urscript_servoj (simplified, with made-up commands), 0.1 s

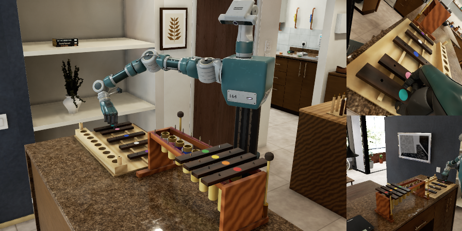R joints 66 101 -111 51 156 -83 -133, 179 -665 30, 0 0 -100, 47 88 0, 14, tips 15 26 124, 16 68 125, 6 43 71, -10 40 63, -21 39 57. Torso joints 875. Base. Camera 1519 431 663, -83 -45 -32, -48 88 1
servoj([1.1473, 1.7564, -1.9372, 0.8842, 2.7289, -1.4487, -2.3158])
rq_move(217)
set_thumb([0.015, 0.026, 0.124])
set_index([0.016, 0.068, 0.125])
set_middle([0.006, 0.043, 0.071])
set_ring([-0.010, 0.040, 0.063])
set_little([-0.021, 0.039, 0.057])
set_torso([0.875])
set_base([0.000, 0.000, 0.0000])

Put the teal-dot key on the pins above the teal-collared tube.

servoj([1.1450, 1.8063, -1.8341, 0.9320, 2.6493, -1.4789, -2.2526])
rq_move(254)
set_thumb([0.016, 0.042, 0.120])
set_index([0.018, 0.052, 0.121])
set_middle([0.006, 0.043, 0.068])
set_ring([-0.010, 0.040, 0.061])
set_little([-0.020, 0.040, 0.054])
set_base([0.000, 0.000, -0.0001])
